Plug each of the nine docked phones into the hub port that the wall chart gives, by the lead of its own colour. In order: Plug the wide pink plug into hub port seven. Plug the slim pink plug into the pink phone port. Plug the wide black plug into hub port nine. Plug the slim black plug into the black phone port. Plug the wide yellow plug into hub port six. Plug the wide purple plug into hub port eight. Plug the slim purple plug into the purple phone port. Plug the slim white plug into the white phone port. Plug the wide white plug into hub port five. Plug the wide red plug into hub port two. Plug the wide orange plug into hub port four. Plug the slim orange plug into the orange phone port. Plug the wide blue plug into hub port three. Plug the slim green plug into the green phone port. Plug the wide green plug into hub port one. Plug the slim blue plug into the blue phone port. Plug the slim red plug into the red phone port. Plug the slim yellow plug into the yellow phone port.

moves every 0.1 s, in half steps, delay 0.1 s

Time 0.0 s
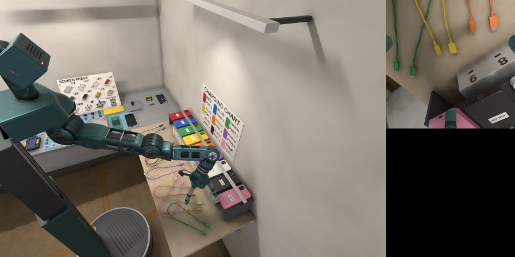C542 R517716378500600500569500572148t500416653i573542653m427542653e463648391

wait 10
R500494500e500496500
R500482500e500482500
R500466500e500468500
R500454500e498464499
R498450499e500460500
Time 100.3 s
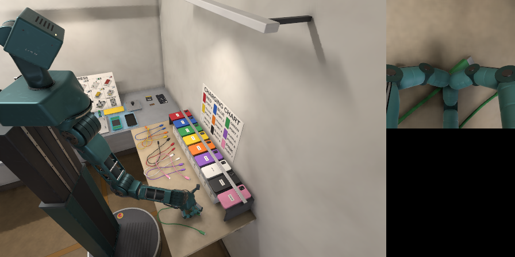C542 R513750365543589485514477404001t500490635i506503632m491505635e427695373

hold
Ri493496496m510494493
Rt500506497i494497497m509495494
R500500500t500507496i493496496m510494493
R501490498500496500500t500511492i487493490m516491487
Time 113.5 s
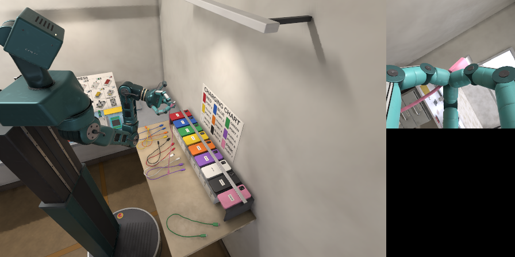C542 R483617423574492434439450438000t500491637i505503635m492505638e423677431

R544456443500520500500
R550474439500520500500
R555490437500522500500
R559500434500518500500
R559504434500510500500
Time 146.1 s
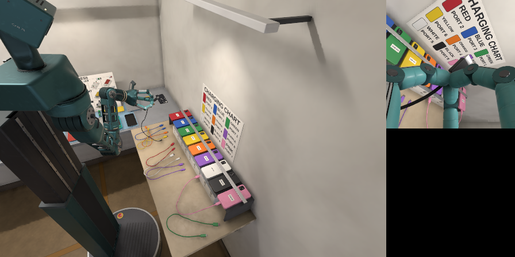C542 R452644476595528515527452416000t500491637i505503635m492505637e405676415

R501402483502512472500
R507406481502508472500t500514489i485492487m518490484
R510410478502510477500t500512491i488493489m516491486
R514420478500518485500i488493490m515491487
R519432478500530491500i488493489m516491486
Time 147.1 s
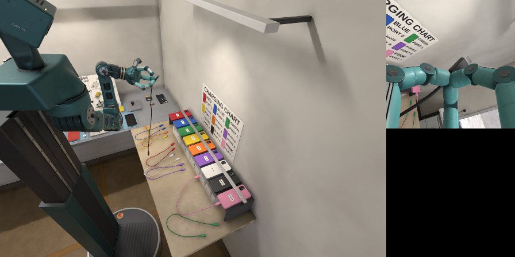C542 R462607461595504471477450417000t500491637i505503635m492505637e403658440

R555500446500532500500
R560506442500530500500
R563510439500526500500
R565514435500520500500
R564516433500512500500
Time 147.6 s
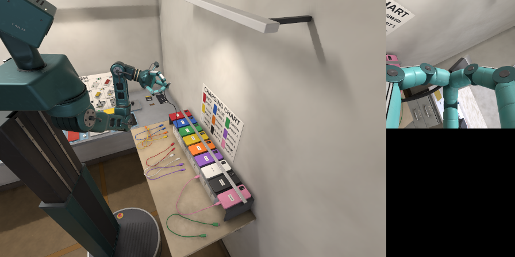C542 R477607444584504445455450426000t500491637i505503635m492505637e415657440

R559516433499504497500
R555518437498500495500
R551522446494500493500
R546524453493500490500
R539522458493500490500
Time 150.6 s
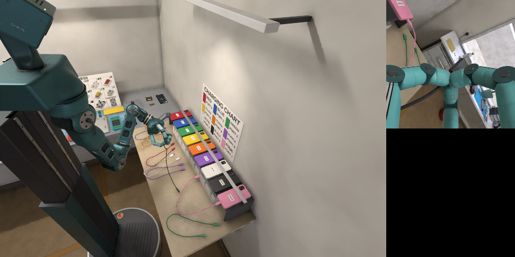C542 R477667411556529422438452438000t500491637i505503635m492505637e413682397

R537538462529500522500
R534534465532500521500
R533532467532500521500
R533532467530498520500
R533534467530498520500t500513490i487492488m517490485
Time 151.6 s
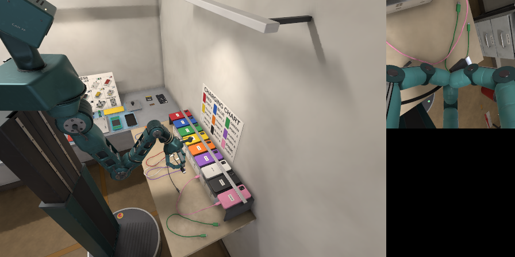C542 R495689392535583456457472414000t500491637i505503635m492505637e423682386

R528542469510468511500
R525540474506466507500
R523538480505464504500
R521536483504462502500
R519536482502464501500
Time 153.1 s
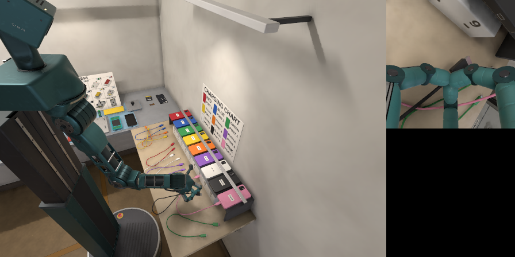C542 R512727379550587504549476416000t500491637i505503635m492505637e428681374

R520550494502466492500t500515487i484490484m520489481
R520546496502466492500t500516487i483490483m520488480
R526540501501470494500
R532532508500478500500
R534522513499486502500
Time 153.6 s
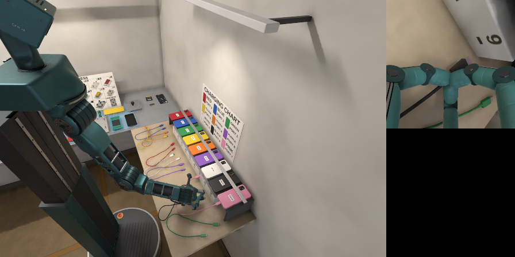C542 R519740379552583520570472434000t500491637i505503635m492505637e436678371

R531514514498492504500
R520506509498496504500
R509500504
Rt500513490i486492488m517490485
Rt500512491i488493489m515491487
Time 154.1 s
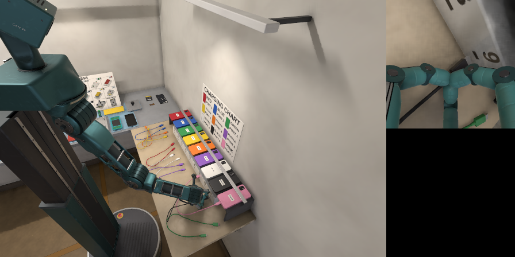C542 R525743381549584522574473438000t500491637i505503635m492505637e447674370

hold
R500500500501498498500
R500500500501498494500
R498500499502496492500
R496498498502496490500
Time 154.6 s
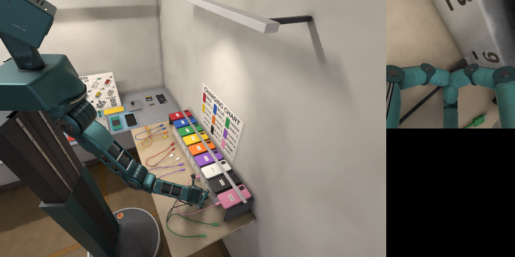C542 R524743381551583523574472439000t500491637i505503635m492505637e446674370

R498498499502494490500
R498500499502494490500
R500498500502496490500
R500498500502496492500
R500500500501496494500
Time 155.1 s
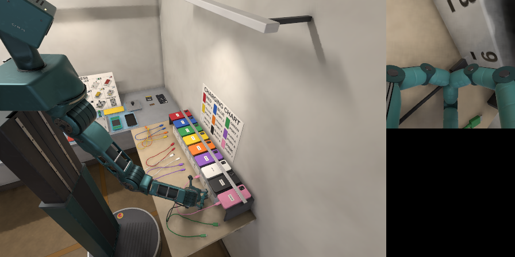C542 R524742381557578527574466442000t500491637i505503635m492505637e442676370

hold
hold
hold
R502500501501502498500
R504500502
R505500503
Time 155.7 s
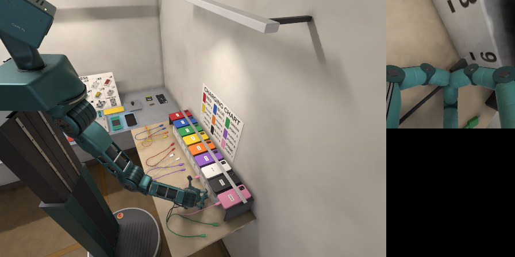C542 R524742381559576528574465442000t500491637i505503635m492505637e441676370

R507500503
R511500505
R513500506
R515500507
R516498508t500513490i487492488m516491485
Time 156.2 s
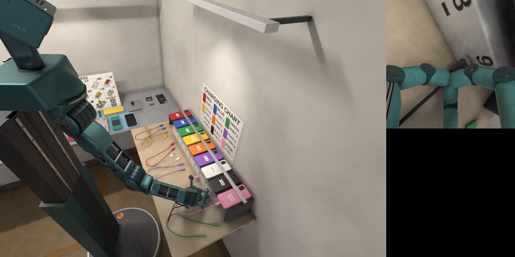C542 R526742382559576528573465442000t500491637i505503635m492505637e443675370

R519498507t500514489i485491486m518490483
R521498507t500516487i483490484m520489481
Ri483490483m520488480
hold
R507498503
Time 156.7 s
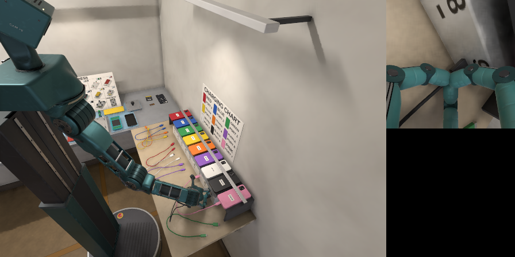C542 R528742383558576528574465442000t500491637i505503635m492505637e446674370

R502496501
R500498500
R498500499
Rt500515488i484491485m519489482
R498500499t500514489i485491486m518490484
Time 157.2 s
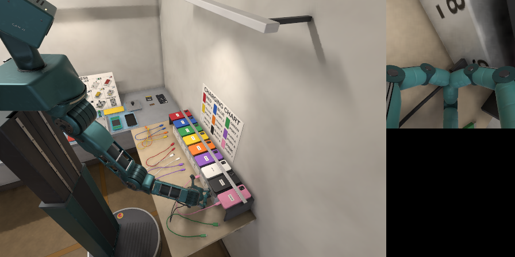C542 R528742383559576528573464442000t500491637i505503635m492505637e445675370

Rt500512491i488493489m515491487
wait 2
Rt500508494i492496493m511494491
Rt500500497i501501498m502499496
Rt500494499i508504501m495503499
Rt500493499i508505501m494504499
Rt500493501i507504502
Rt500497501
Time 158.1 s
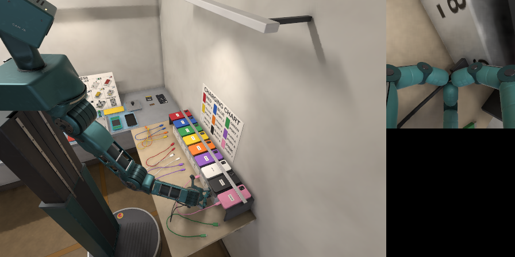C542 R528742383559576528573464442009t500486636i510506635m489506636e445675370

hold
R498498499t500501500
R491492496
R481486493
R470480493505504498500
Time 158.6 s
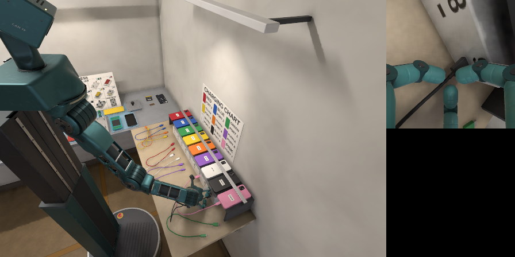C542 R527741382559576528573464442016t500484637i514508636m486508636e443675370

R464476492512510499500
R459476492517518501500
R456478495522522506500
R457480498524524509500
R460480497526524510500
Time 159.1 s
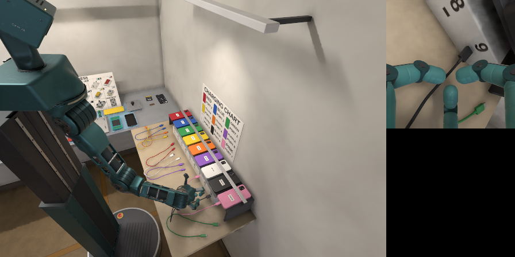C542 R517735381561573530566473430016t500484636i514508636m486508636e431680371

R460482495526522510500
R461486493526520510500
R462492491526520510500
R461496489528520511500
R461500484528518511500
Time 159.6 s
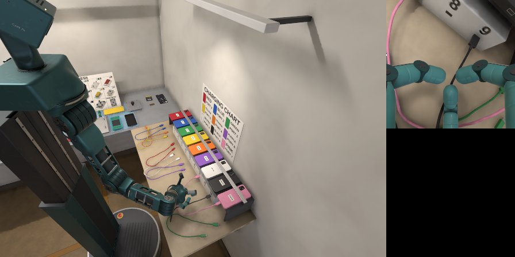C542 R506731379561571535551498414016t500484636i514508636m486508636e420683372

R460504482527518513500
R460506482529516513500
R463506481528514515500
R466508482521514521500
R472508485513512528500
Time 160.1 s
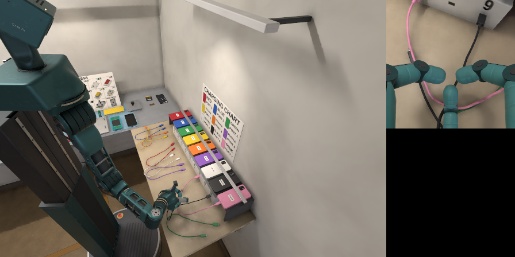C542 R495732375559568544535527410016t500484636i514508636m486508636e415684371

R476508489509510533500
R480510491507510534500
R484510491502510534500
R486510492500510533500
R488512492500510533500
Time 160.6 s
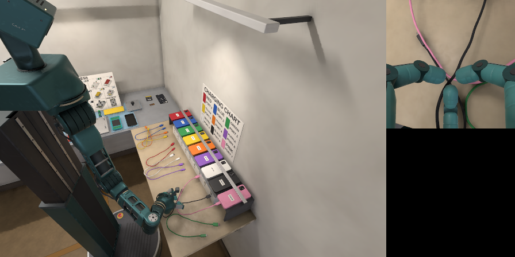C542 R488734372542579545515542411016t500484636i514508636m486508636e416683370

R487514494500512533500
R487514494499512535500
R490514493498512532500
R492512494498510528500
R491512496499510526500
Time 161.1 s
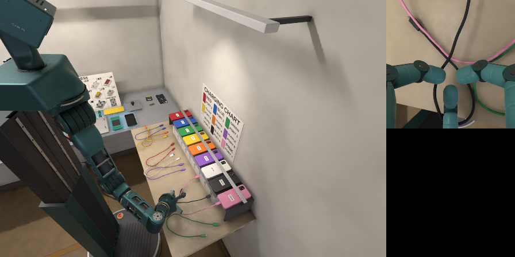C542 R485738370520589541492543410016t500484636i514508636m486508636e419683368

R493508497500508520500
R495506496499504511500
hold
R500500500499500502500
hold
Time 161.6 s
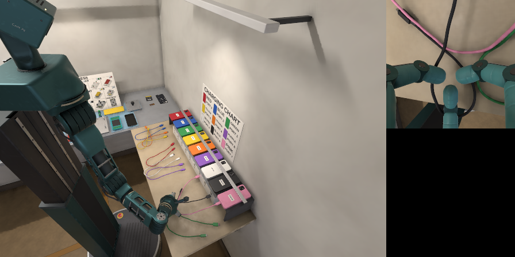C542 R483741369509591540481541411016t500484636i514508636m486508636e421682367

hold
R503488508500504500500t500497500i503501500m498501500
R505476518503508499500t500496500i503502500m497502500
R512474536503510499500
R522478554503514499500
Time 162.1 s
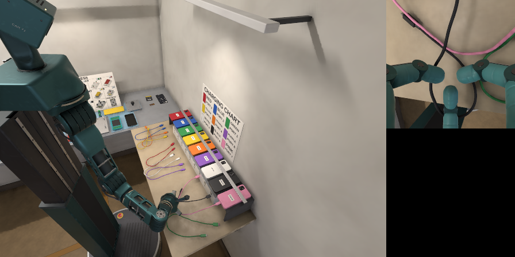C542 R484737371510591540477542412021t500481637i516509636m484509636e419683370

R529494571503516497500
R532510579505518498500
R530520573505518498500
R523522561503514497500
R518518543503510497500
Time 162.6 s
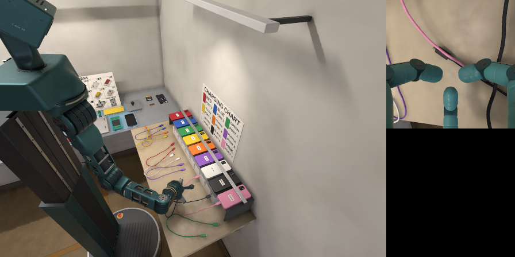C542 R491738389516590541466544417023t500480637i517510636m483510636e415684375

R511514529503508499500
R505508513
hold
R500500500
hold
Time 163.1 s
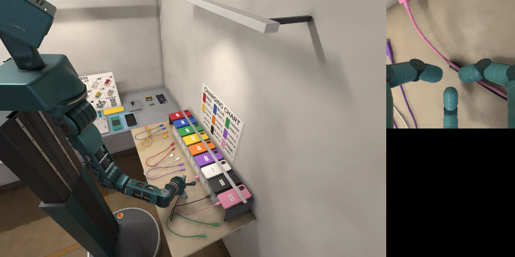C542 R494740395519589541461545420023t500480637i517510636m483510636e414684376

hold
R496502514500498500500t500502500i498499500m502499500
R490504531500496500500t500503499i498499499m502499499
R486506549500496500500t500506497i493496496m507496496
R483506561501494498500t500501499i499499499m501499499
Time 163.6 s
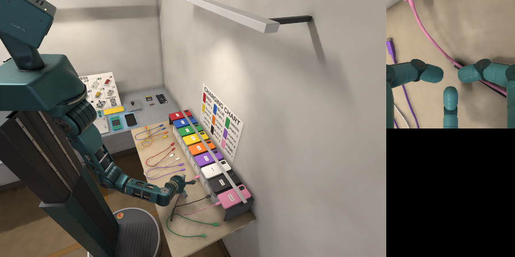C542 R493741399518589541463545419020t500482636i516509636m484509636e413684376

R479506565501492498500t500503498i495497497m505497497
R480510563500494500500t500498502i503502503m498501503
R485520546500496500500
R495530526
R509530509i501501501
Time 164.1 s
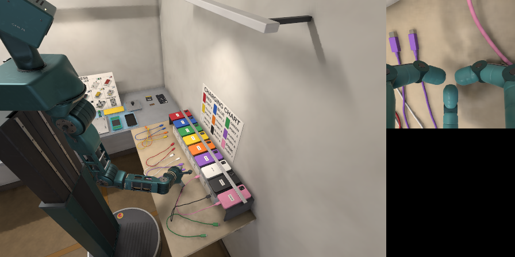C542 R488744414517589542467545417015t500484636i514508636m486508636e409684378

R524522496
R534510489
R537504486
R535500481
R530500478
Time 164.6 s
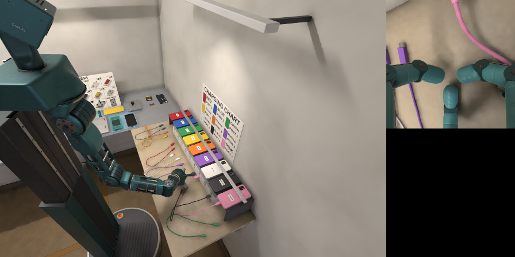C542 R494749414517589542467546417018t500483637i515509637m485508637e417684378

R521500479
R514498480
R508498486
hold
hold
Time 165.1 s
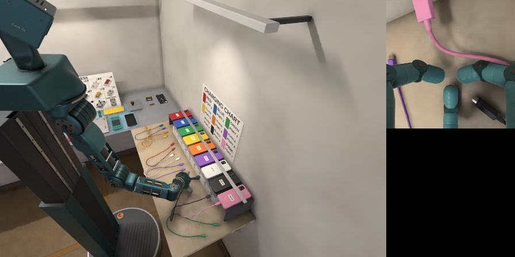C542 R500749408517589542467546417018t500483637i515509637m485508637e423683376

Ri500500499
R498500499
R493500490500496500500
R488500479500494500500
R487500472i501500501
R486500469500498500500
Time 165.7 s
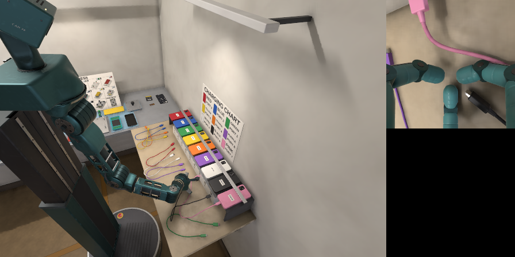C542 R498749405516589543470546416017t500483637i515508636m485508637e422683376

R486500467
R486500467
R488502468
R490502469
R494502475
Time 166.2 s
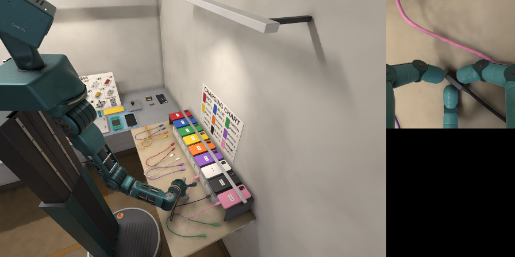C542 R494749397516589543470546416018t500483637i515509637m485508637e420683374

R495502482
hold
R499502497
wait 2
Rt500505500i496497500m505497500
R500504500
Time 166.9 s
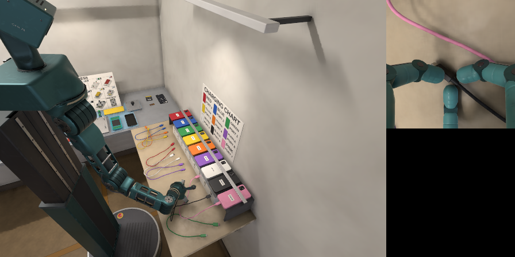C542 R493749394516589543470546416018t500483636i515509637m485508637e420683373

Rt500505500i495497500
R497506501t500504500
R493506501t500502498i497498497m504498497
R488508503t500507495i490494491m512493491
R484506506t500512491i483490484m518490484
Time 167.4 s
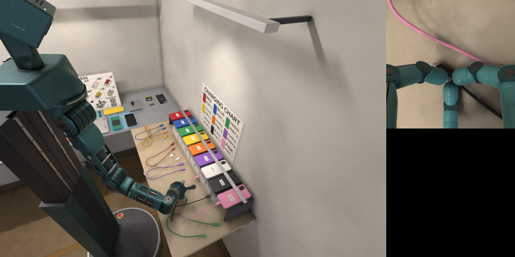C542 R493749394516589543470546416008t500487636i510506637m490506637e420683374

R484504506t500512492i481489482m519489482
R487502505t500508496i481489483
R491502505t500505499i483490486m517490485
R495502502t500504500i485491488m515491487
Rt500503500i486492489m514492489
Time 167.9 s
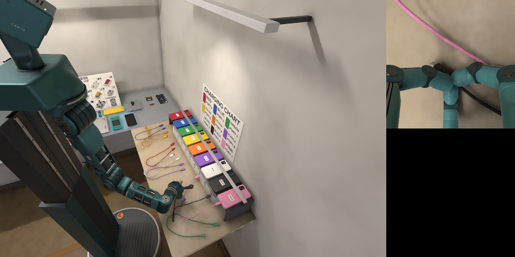C542 R490749395516589543470546416001t500494630i509505636m492505636e417684375

Rt500502501i488493491m512493491
Rt500500502i491495493m510494493
R499502502i490494492m510494492
R495496506497500497500t500505498i484491486m516491486
R491488511495500491500t500508495i480489481m520488481
R492484523496500485500t500509495
R493484534495500482500i480488481m521488480
